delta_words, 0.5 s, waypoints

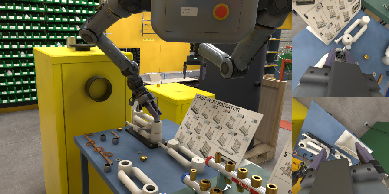R 279 260 1448, 0 100 0, 98 0 -18, 94. L 71 436 1292, 59 74 -32, -48 0 -87, 32. Base. Camera 608, 1 26 97, 100 -3 0

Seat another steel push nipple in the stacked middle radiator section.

R right 0 L down 7 tipaway 0 close 32 B500500500
